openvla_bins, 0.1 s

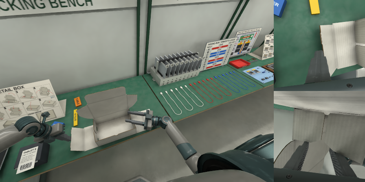R -60 178 777, -98 -13 13, -18 70 -69, 56. L -423 297 693, 18 56 81, 91 -40 7, 0. Base. Camera 772, 0 -70 -72

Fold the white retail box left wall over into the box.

128 128 128 128 128 128 112 129 128 139 142 134 115 0 128 128 128
